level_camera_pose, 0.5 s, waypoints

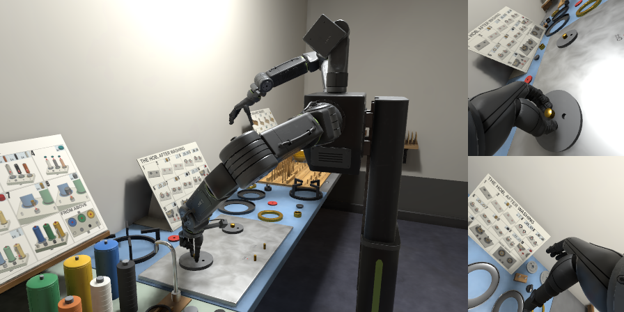R 32 187 1557, 0 100 0, -93 0 36, 81, tips 13 -10 103, 18 89 104, 3 89 105, -11 90 102, -24 88 86. L -117 520 976, 0 100 -2, 28 -2 -96, 22, tips 12 -22 105, 20 -56 106, 5 -56 106, -8 -33 55, -18 -33 49. Base. Camera 555, 0 21 98, 100 0 0
R508547639500600500407500536081t500500500i500500500m500500500r500500500l500500500 L471630494500600498528498404022t500500500i500500500m500500500r500500500l500500500 B500500500

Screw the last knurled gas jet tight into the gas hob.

L471630494500600500586500448022i500499500m500499500
